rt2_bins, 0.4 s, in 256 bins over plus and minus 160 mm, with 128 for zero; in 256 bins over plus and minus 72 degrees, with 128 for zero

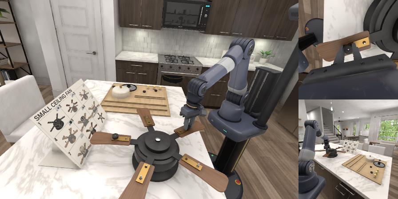R 534 114 139, -1 0 -100, 99 14 0, 26. Base. Camera 992 588 614, -37 -80 -47, -92 39 7

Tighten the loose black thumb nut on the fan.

0 128 128 128 127 128 40 218 128 128 128
